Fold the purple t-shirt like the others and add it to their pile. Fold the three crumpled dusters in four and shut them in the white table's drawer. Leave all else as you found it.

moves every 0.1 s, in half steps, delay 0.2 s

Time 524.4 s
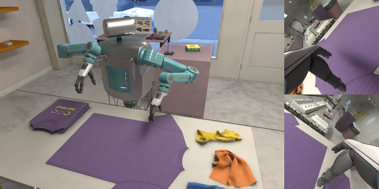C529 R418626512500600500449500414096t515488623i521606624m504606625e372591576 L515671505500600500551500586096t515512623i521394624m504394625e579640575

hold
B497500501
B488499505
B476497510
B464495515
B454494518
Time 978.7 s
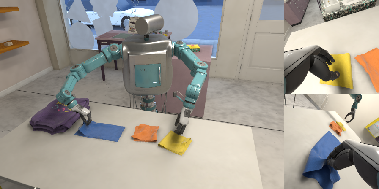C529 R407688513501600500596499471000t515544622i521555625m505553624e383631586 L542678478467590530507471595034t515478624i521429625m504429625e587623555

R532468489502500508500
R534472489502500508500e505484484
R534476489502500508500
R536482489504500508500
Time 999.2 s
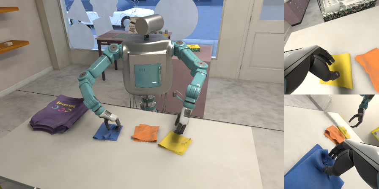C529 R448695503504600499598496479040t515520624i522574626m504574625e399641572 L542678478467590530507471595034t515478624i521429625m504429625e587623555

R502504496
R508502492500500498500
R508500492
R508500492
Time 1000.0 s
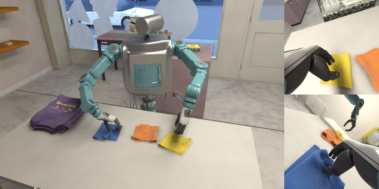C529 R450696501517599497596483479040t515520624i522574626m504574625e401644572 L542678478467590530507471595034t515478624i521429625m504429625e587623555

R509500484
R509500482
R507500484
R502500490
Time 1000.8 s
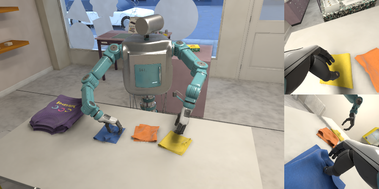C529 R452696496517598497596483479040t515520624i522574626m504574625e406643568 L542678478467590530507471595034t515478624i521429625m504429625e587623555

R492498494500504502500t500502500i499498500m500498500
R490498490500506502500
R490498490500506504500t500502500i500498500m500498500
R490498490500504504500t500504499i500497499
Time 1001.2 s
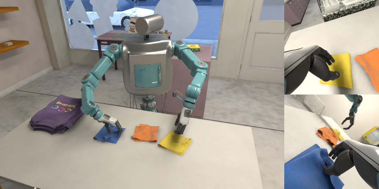C529 R451696495516599496596484477037t515521624i521572626m504573625e406643567 L542678478467590530507471595034t515478624i521429625m504429625e587623555

R490498490502504504500t500502500i500498500m500497500
R490500490502504504500t500505499i500496499m500498499
R490500490t500500501i500499500m500498500
R490500488500504502500t500504500i500497500m500498500
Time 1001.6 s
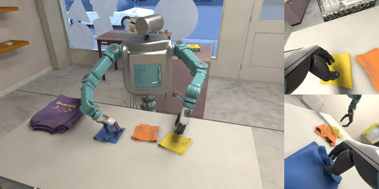C529 R449695492513599497596487474031t515524624i521570625m504570625e407641566 L542678478467590530507471595034t515478624i521429625m504429625e587623555

R492500488500504504500t501511497i500493498m500496499
R492500488502504504500t500501500i500501500m500500501
R490500488502504504500t500508498i500496499m500497499
R488500488t499496502i500502502m500499501
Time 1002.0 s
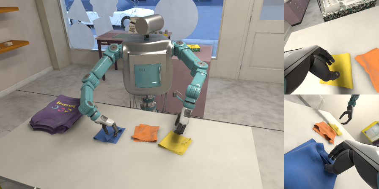C529 R447695490511599497595489471020t516531623i521564624m504567625e409640564 L542678478467590530507471595034t515478624i521429625m504429625e587623555

R490502490500502504500t500504499i500497500m500497499
R496502494500502502500t501515495i500490497m500494498
Rt500498500i501500500m500499500
Rt500494502i500503501
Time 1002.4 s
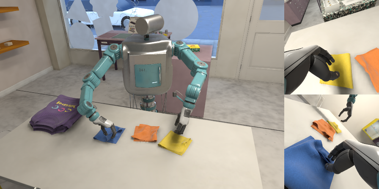C529 R445696488508600497595491469018t515532623i521564625m504566625e410639563 L542678478467590530507471595034t515478624i521429625m504429625e587623555

hold
hold
hold
R500502498t500499500
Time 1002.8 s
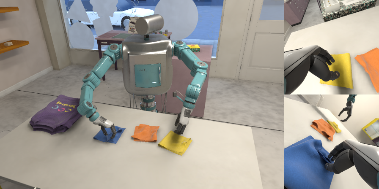C529 R445696488509600497595491469021t515529624i521565625m504565625e410639563 L542678478467590530507471595034t515478624i521429625m504429625e587623555

R502506498
R504508498
R502508498
R502508498
R502506498
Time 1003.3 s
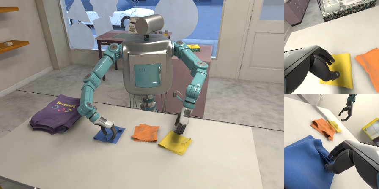C529 R445697487509600497595491469021t515529624i521565625m504565625e411640562 L542678478467590530507471595034t515478624i521429625m504429625e587623555

R500506500
R500508500
hold
hold
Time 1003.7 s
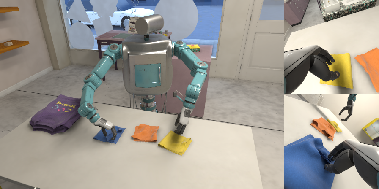C529 R445698487509600497595491469022t515529624i521565625m504565625e412640562 L542677478467590530507471595034t515478624i521429625m504429625e587623555

hold
R500508500504500506500
R502508500504500512500t499497500i500502500m500502500
R504506500504500510500
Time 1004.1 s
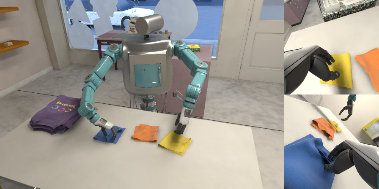C529 R445698487508600497595492469022t516529624i521565625m504565625e413640562 L542678478467590530507471595034t515478624i521429625m504429625e587623555

R502506500t499495500i500503500m500504500
R504506500502500502500t499495501i500503500m500505501
R504504498500500502500t499494501i500504500m500506501
R504504498500500502500t499493501i500505500m500507501
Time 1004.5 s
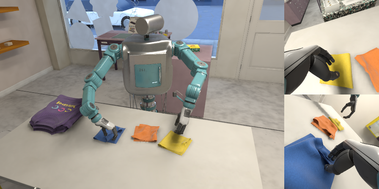C529 R446698487502600500595498469026t515526624i521567625m504567624e414639561 L542678478467590530507471595034t515478624i521429625m504429625e587623555

R504506498t500493500i500505500m500507501
R504506498502500502500t500492500i500506500m500508501
R504506500t500492500m500507501
R504506500500500502500t500491501i500505501m500508501
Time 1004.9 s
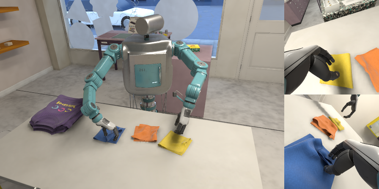C529 R447698487501600500595499469035t515522624i521572625m504572625e414639560 L542677478467590530507471595034t515478624i521429625m504429625e587623555

R502506500500500502500t500491500m500508500
R502504500t500492500i500501500m500505500
R502506498502500502500t500492500i500502500m500505500
R502504498t500494500m500503500
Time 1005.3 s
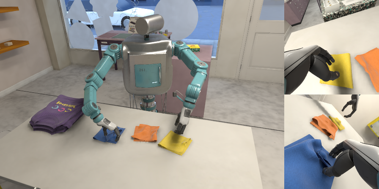C529 R448698486499600500595501469050t515514624i521577626m504581625e415638560 L542678478467590530507471595034t515478624i521429625m504429625e587623555

R502504500t500493500i500505500m500504500
R504504500
R506504498t500495499i500507499m500505500
R506504498i500507499
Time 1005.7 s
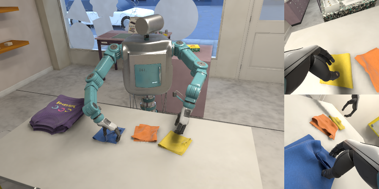C529 R449698486499600500595501469058t515508624i521579625m504583625e416638559 L542678478467590530507471595034t515478624i521429625m504429625e587623555

R506504500500500502500t500496499i500508499m500506500
R504504500i500504500
R504504498t501496501m500506501
R506504498t500500501i500500501m500505501
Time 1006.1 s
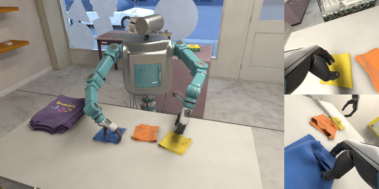C529 R450698486498600500595502469068t515504623i521588625m504587625e417638559 L542677478467590530507471595034t515478624i521429625m504429625e587623555

R506504498t500500501i500502501m500507501
R504504500502500502500t500502500
R504504500i500501500
hold
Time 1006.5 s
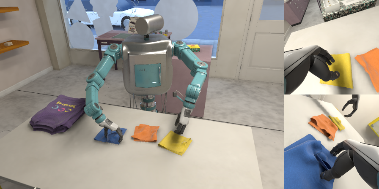C529 R451698485498600500595502469071t515504624i521589626m504590625e418638558 L542677478467590530507471595034t515478624i521429625m504429625e587623555

Rt500504500i500498500m500499500
Rt500508500i500496500m500496500
Rt500508500i500495500
Rt500505500m500496500
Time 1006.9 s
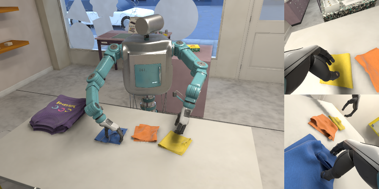C529 R451698485498600500595502469067t515508624i521588626m504591625e418638558 L542678478467590530507471595034t515478624i521429625m504429625e587623555

R498504500m500496500
Ri500498500m500496500
hold
hold
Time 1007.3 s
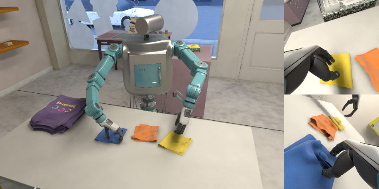C529 R451698485498600501595502469059t515512624i521585625m504587625e419638558 L542677478467590530507471595034t515478624i521429625m504429625e587623555

hold
R498498502500500500500e492494500
R496490504500500498500t500499500
R496484504500500496500t500496500i500502500m500501500
R498484504498500496500t500498500i501500500m500499500
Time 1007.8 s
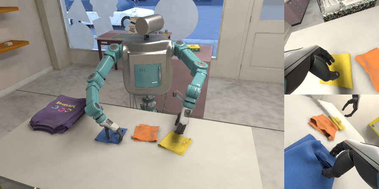C529 R451698485498600501595502469058t515512624i521584625m504585625e417637558 L542678478467590530507471595034t515478624i521429625m504429625e587623555

R496490502i500499500
R494496502500502498500t500503500i500497500m500498500
R494500502500502498500t500504500m500499500
R494500502500502498500t501513499i500492500m500496500
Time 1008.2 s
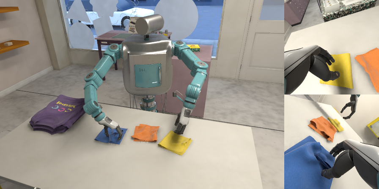C529 R450695486500600500595500469060t515510624i522584625m504585625e415637559 L542678478467590530507471595034t515478624i521429625m504429625e587623555

R492500502t500504500i500496500m500496500
R492500504500502500500t500504500i500495500m500495500
R492500504t499501501i500496500m500496501
R492502502500502498500t499503500i500495500m500496500
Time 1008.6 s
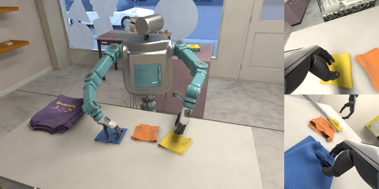C529 R449695486501600500595499467046t516518624i521578625m504581625e413637560 L542678478467590530507471595034t515478624i521429625m504429625e587623555

R494502502500502498500t500503500i500495500m500495500
R494500504498502498500t500504500i500495500m500495500
R494498504498502498500t500504500i500495500m500495500
R492500502t500504500i500495500m500493500
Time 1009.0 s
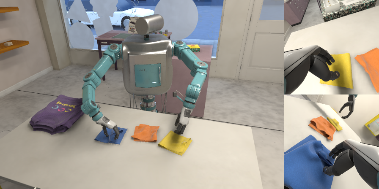C529 R448695487502600499594498466039t515520624i521572625m504575625e411638562 L542678478467590530507471595034t515478624i521429625m504429625e587623555

R492500502500502500500t500504500i500495500m500495500
R494500502500502498500t500504500i500495500m500495500
R496500502500502498500t500504500i500495500m500495500
Rt500504500i500494500m500495500
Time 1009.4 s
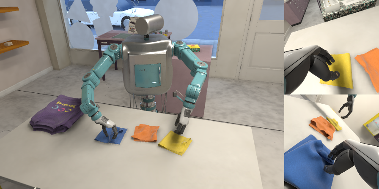C529 R446695487503600499594497465029t515524624i521567626m504569625e410638563 L542678478467590530507471595034t515478624i521429625m504429625e587623555

Rt500505500m500495500
Rt500505500i500494500m500495500
R498500500498500498500t500505500m500495500
Rt500505500i500495500m500495500
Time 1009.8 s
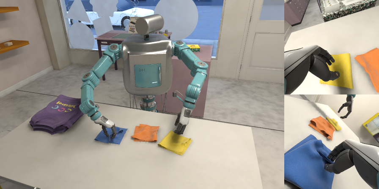C529 R446695488504600499593496464016t515530625i521560626m504562625e409638563 L542678478467590530507471595034t515478624i521429625m504429625e587623555

Rt500505500i500494500m500495500
R500500500t500505500i500494500m500495500
Rt500505500i500493499m500495500
Rt499505500i500493498m500495500
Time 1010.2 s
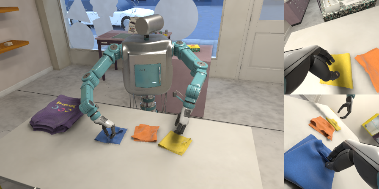C529 R445695488505600498593495464005t516536625i521554626m504556625e409638563 L542678478467590530507471595034t515478624i521429625m504429625e587623555

Rt499506500m500495500
Rm500494499
Rt501510497i499494498m500497498
Rt502524491i497485494m500493496
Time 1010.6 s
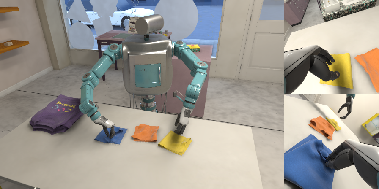C529 R445695488505600498593495464000t515537626i522551626m504552626e409638563 L542678478467590530507471595034t515478624i521429625m504429625e587623555

Rt504535483i496477489m501489494
Rt505539480i498474487m501487493
hold
hold
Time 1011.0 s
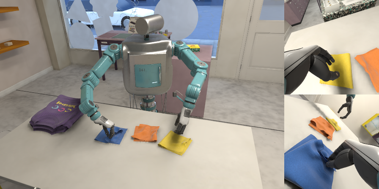C529 R445695488505600498593495464000t514538626i519550625m505550626e409638563 L542678478467590530507471595034t515478624i521429625m504429625e587623555

Rt505539480
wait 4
R506496498504500506500
R510492496506500512500
R512490496505500516500
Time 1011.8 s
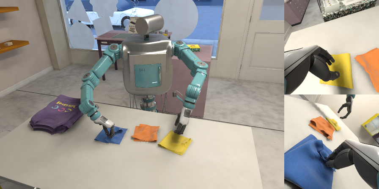C529 R445695488504600498593496464000t515538626i521549625m505549625e409638563 L542678478467590530507471595034t515478624i521429625m504429625e587623555

R514490496505500516500
R514492496507500516500
R514492496507500516500
R514494496505500516500
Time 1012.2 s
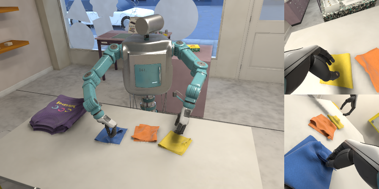C529 R448693487491600504593509464000t515538626i521549625m505549625e413635559 L542678478467590530507471595034t515478624i521429625m504429625e587623555

R514498496506500514500
R518500495506500514500
R518502495506500514500
R518502495505500516500
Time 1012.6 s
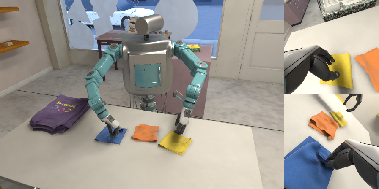C529 R450692486482598508591520465000t515538626i521549625m505549625e417633557 L542678478467590530507471595034t515478624i521429625m504429625e587623555

R516504497505500516500
R514504496504500514500
R512506496504500512500
R512508496504500512500
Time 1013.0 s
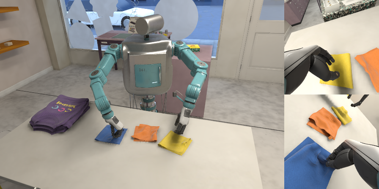C529 R454693485470595512588532466000t515538626i521549625m505549625e426630552 L542678478467590530507471595034t515478624i521429625m504429625e587623555

R512508496504500512500
R512508496504500512500
R510508498506500510500
hold
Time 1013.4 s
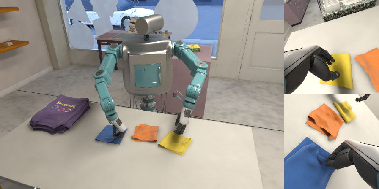C529 R456694485462591515585541467000t515538626i521549625m505549625e435629550 L542678478467590530507471595034t515478624i521429625m504429625e587623555

hold
hold
hold
hold
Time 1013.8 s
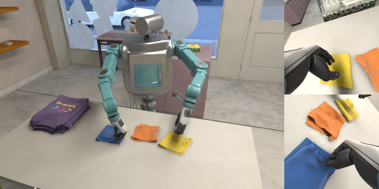C529 R457695485460590516584543467000t515538626i521549625m505549625e439628550 L542678478467590530507471595034t515478624i521429625m504429625e587623555

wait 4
R502500500t505538481i497477488m500490494
R504500498498500496500t504529487i498483492m500493496
R506498498496500494500t501510496i500500499m499503499
R504498498498500494500t500503499i500503500m498503500
R502500500498500496500t501496499i500509499m498509500
